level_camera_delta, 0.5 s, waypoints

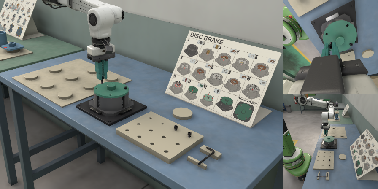R -141 497 1193, 0 100 0, 82 0 58, 12. Base. Camera 641, 1 43 90, 100 -3 0

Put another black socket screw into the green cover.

R476521514500487501488 B500500500
